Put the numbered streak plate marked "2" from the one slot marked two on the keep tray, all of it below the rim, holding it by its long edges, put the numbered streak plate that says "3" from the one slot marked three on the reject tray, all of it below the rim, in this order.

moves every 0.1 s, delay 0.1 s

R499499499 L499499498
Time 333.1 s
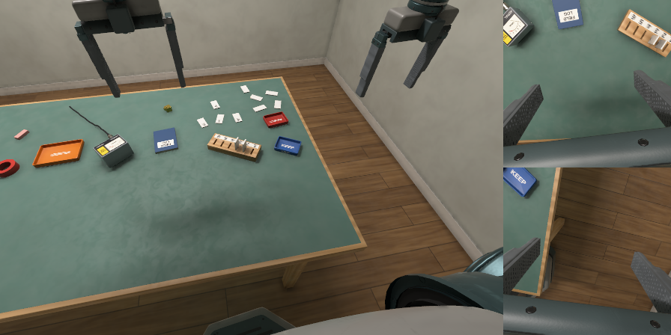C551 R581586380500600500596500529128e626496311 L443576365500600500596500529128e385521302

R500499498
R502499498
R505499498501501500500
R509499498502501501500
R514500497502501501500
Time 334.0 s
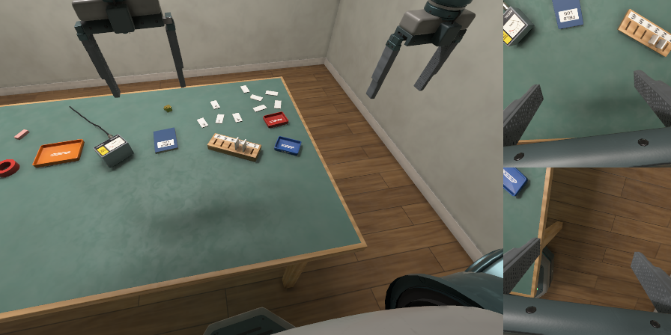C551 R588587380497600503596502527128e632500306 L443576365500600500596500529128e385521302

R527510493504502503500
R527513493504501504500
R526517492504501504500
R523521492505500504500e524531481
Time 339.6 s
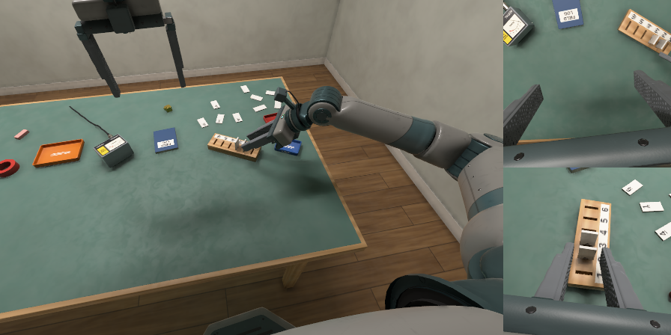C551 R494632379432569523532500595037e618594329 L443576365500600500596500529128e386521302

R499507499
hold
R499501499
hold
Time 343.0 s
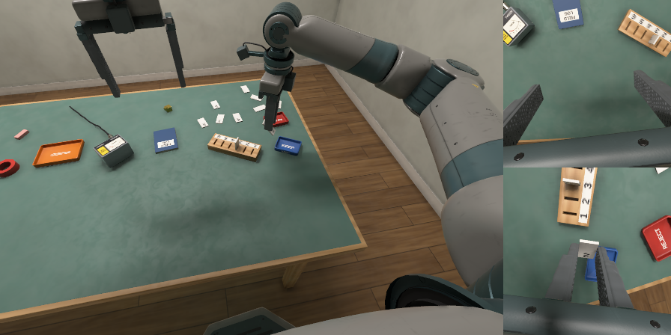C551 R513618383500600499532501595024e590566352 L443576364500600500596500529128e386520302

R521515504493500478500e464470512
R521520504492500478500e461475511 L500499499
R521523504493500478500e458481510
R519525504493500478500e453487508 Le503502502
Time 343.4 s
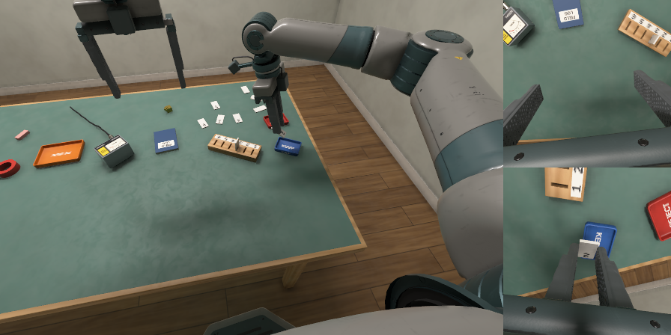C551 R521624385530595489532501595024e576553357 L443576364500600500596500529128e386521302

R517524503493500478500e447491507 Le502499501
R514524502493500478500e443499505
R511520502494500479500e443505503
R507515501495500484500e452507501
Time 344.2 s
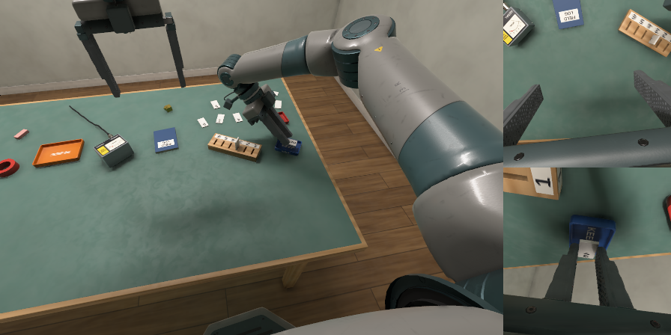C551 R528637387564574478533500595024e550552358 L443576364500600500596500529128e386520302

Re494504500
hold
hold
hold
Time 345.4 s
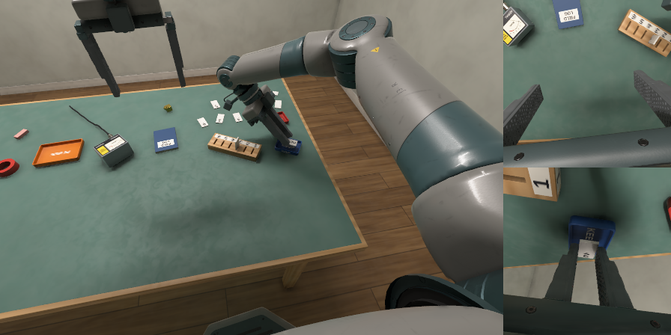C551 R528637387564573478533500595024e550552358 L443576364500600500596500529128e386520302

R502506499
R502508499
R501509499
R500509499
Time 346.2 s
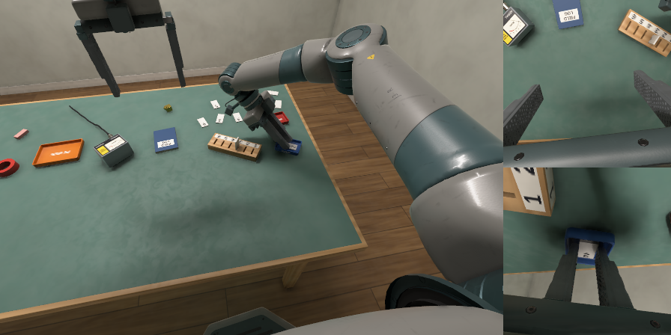C551 R529642387564573478533500595024e549556358 L443576364500600500596500529128e386520302

R500500499
hold
hold
R500500499500500500510
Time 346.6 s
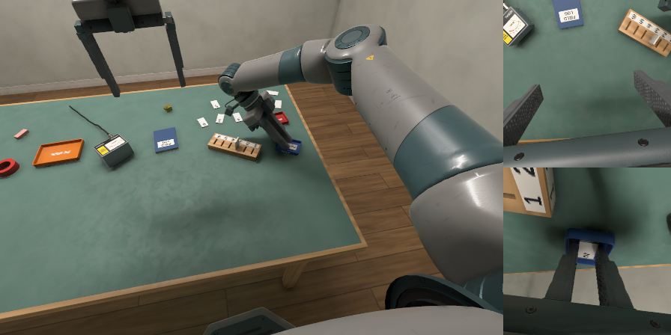C551 R529642388564573478533500595024e549556358 L443576364500600500596500529128e386520302

R500500499500500500504
R500499499
R500496499
R500492499
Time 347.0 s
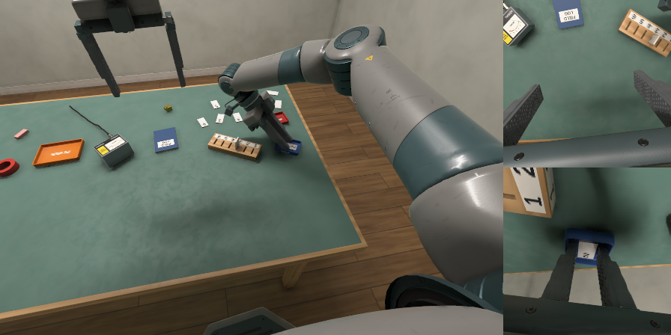C551 R529642388565573478533500595028e549556358 L443576364500600500596500529128e386520302

R501485499
R500478498501500501500
R499473498501500503500
R497471498502500506500e512476500
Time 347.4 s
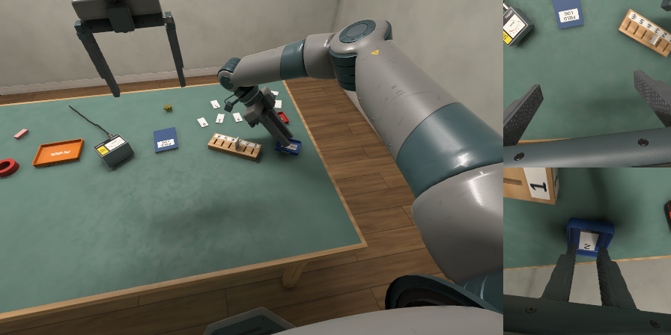C551 R529636387564574478532500595028e551552358 L443576364500600500596500529128e386520302

R494472498504500511500e524475499
R490473497506500516500e533474498
R485478496507500521500e539478497
R481483495508500523500
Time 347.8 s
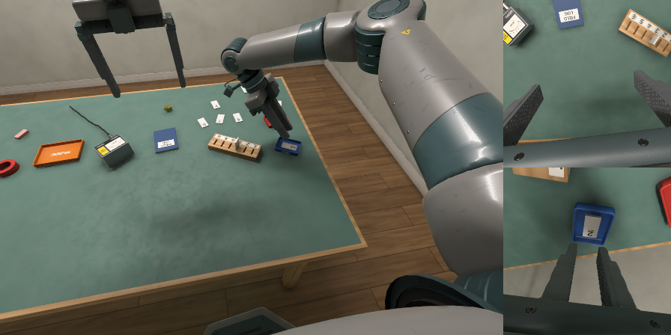C551 R526628387553583482532499595028e558545358 L443576364500600500596500529128e386520302

R479490495508500523500
R478495495508500523500
R477498495508500524500
R477498495508501524500
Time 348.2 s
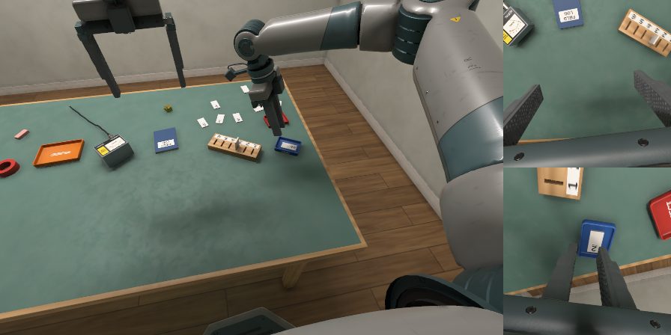C551 R518625385525597492532499595028e577540356 L443576364500600500596500529128e386520302

R477498494508500524500
R477498494507500524500
R477499494508500524500
R477499495508500523500
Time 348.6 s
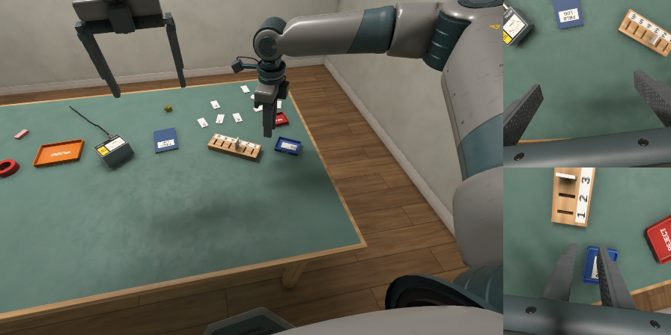C551 R510625384497600501532500595028e590543352 L443576364500600500596500529128e386520302

R477499495508500523500e533514488
R477498495508500524500
R477498494508500524500
R477499494508500524500
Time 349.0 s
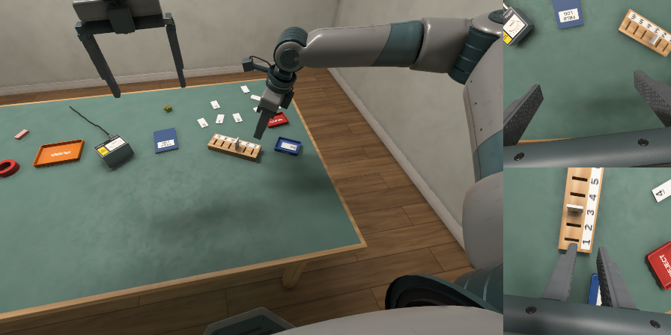C551 R503625382473596509532500595028e599546349 L443576364500600500596500529128e386520302

R477500494508500524500
R478501495508500524500
R480502495508500523500
R484501496508500522500
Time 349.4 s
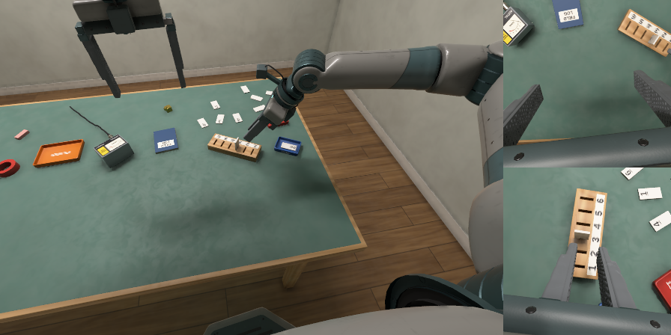C551 R494626381445581519532500595028e612557343 L443576365500600500596500529128e386520302

R488500496507500517500
R493500497505500512500
R495499498503500507500
hold
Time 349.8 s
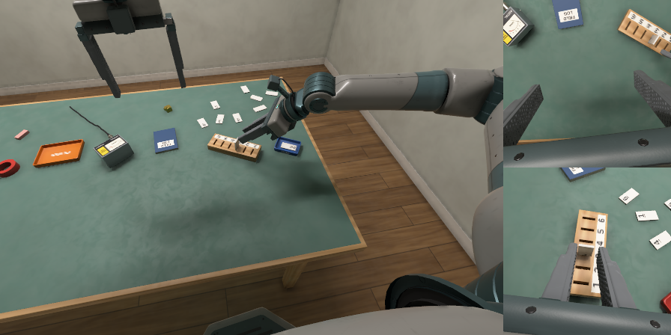C551 R491626380432570523533500595028e617563339 L443576365500600500596500529128e386520302

hold
hold
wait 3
R498499498
hold
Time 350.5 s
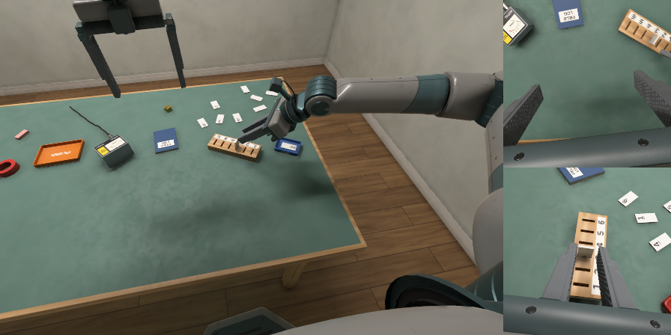C551 R491626380432569524533500595028e617564339 L443576365500600500596500529128e386520302

hold
R499499499
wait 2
R498503499500499500509
R496508500
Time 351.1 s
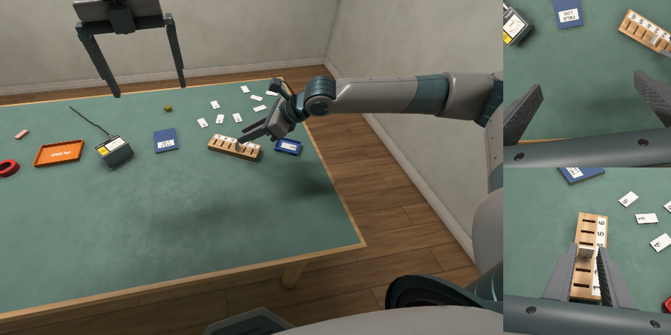C551 R491626380432569524532500595030e617564339 L443576365500600500596500529128e386520302

R494514501
R492517501500500500500
R493518501e489508506
R494518501
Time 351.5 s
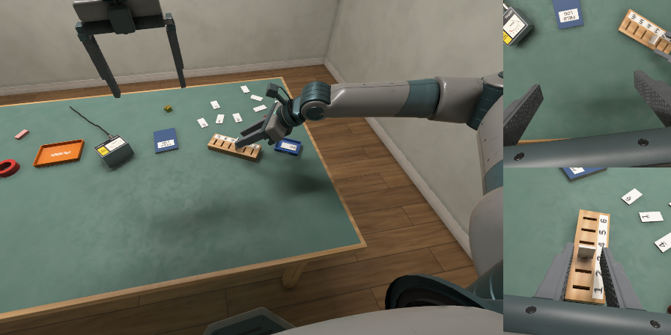C551 R489632381432569523532500595037e614567340 L443576365500600500596500529128e386520302

R496514500
R498510499
hold
R500502499
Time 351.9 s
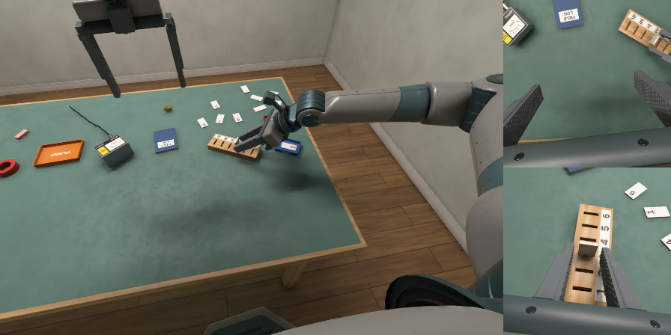C551 R488636381431569523532500595037e613568341 L443576365500600500596500529128e386520302

hold
hold
hold
R499499498500500500493
hold
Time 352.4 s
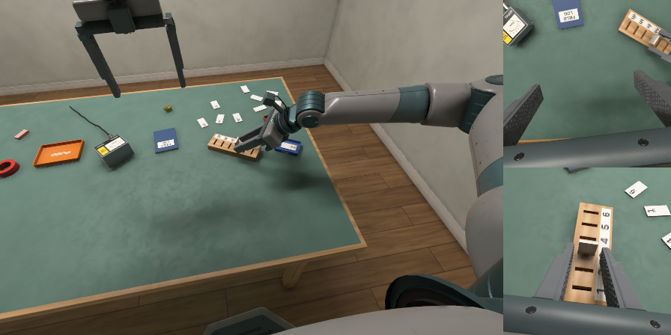C551 R488636381431569523532500595037e613569341 L443576365500600500596500529128e386520302

hold
R499499499500500500493
hold
R500499499500500500493
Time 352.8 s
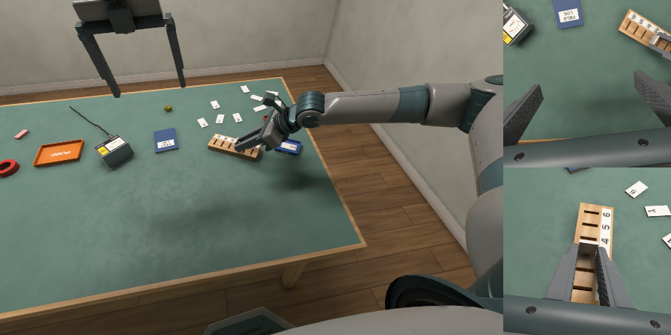C551 R488637381431569523532500595024e613569341 L443576365500600500596500529128e386520302

hold
R500499499500500500493
R499497499500500500504
R499495499
R499490499
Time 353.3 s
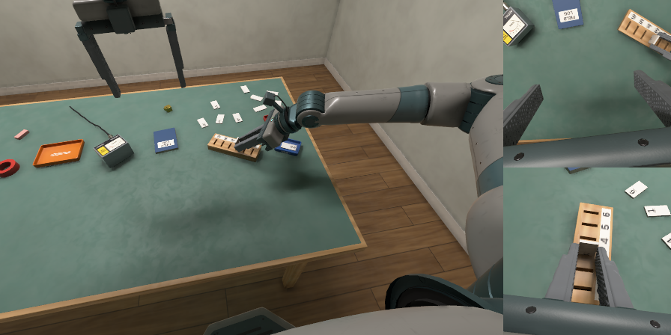C551 R488636381431569523532500595024e613568341 L443576365500600500596500529128e386520302

R499485498
R500480499
R500476499500500499500
R501473501500499497500
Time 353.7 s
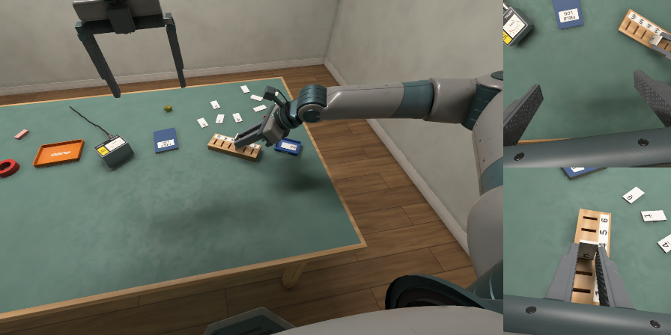C551 R488630381432569523532500595024e613565341 L443576365500600500596500529128e386520302

R502472503500497493500
R505473507500495487500
R508476510500494482500
R512480514500493479500
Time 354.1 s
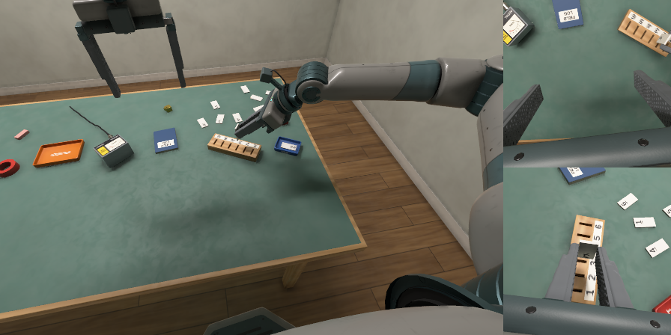C551 R489623383438575521528497596024e612560342 L443576365500600500596500529128e386520302

R515484516500493478500e471468516
R517489518500493478500e470470515
R518493520501493478500
R517497520501493477500
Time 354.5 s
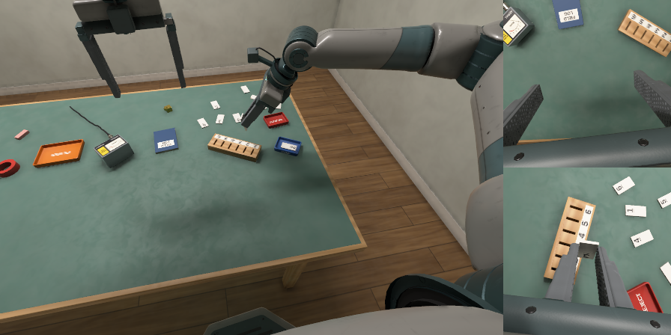C551 R494618389457589516518491598024e604549347 L443577365500600500596500529128e386520302

R517498520500492477500
R517499520500492477500
R518499520500493477500
R517498520501493477500
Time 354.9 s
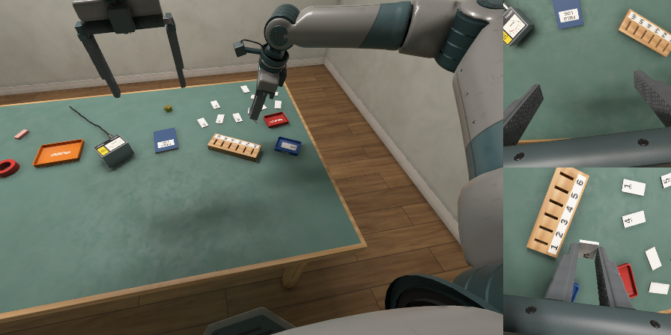C551 R501618398484598513505487599024e589540352 L443576364500600500596500529128e386520302

R517498520501493477500
R517500520501492478500
R518503521501492478500e457493508
R518507521501493478500e454497508
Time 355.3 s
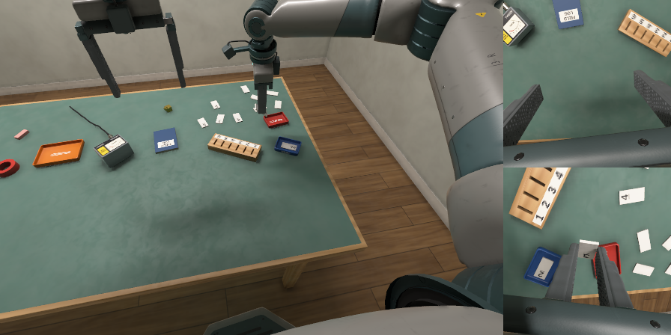C551 R507618405508599513492487599024e576537355 L443576364500600500596500529128e386520302

R518513521501493477500
R518518520501493477500
R518523520501492477500
R517525519501492477500
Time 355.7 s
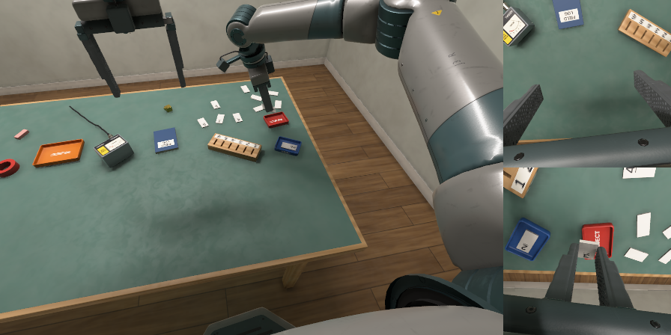C551 R513623412530594515482490598024e565537357 L443576364500600500596500529128e386520302

R516526518501492478500
R514526515501492478500
R511524512501492479500
R507519508501493482500
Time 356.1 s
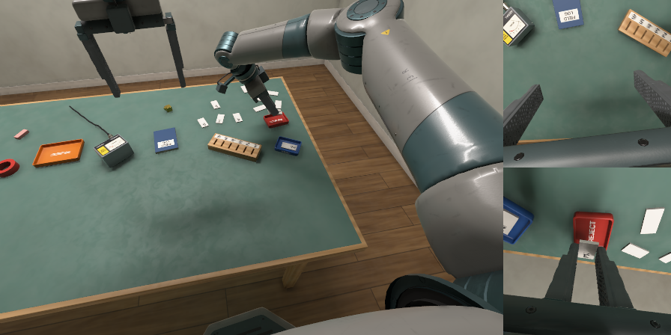C551 R519633419554581520470497595024e546547358 L443576364500600500596500529128e386520302

R504514504501495486500
R502508501501497491500
hold
hold
